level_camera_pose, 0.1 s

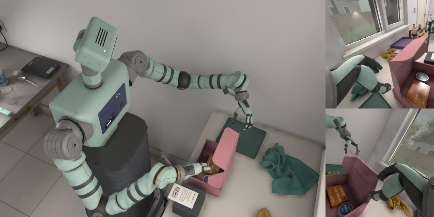R 121 1014 572, 40 83 38, 90 -43 0, 41, tips 13 14 104, 18 65 105, 3 69 105. L 320 1035 809, -33 85 -42, -62 14 77, 45, tips 13 -11 104, 18 -69 106, 3 -69 105. Base. Camera 1251, -2 75 66, 100 3 0
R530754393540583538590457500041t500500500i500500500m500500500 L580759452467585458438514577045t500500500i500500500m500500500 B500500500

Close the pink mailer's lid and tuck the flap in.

R536758387529585544595469498043t500497500i500503500m500498500 Lm500499500
